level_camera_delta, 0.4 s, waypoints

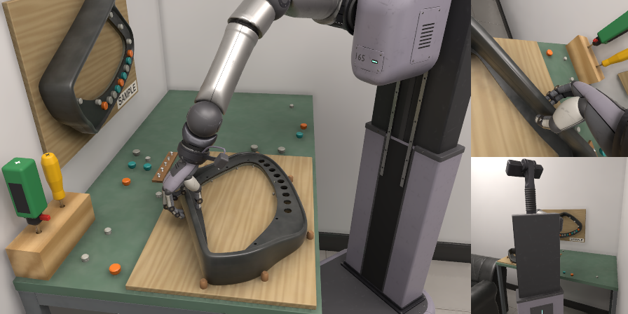R -107 525 710, 25 97 5, -93 26 -27, 26, tips 12 20 104, 20 59 105, 5 58 105, -8 34 53. Base. Camera 583, -1 49 87, 100 1 0

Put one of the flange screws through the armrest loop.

R497460502500500500499t500500499i500501500m501501500r500500503 B500500500
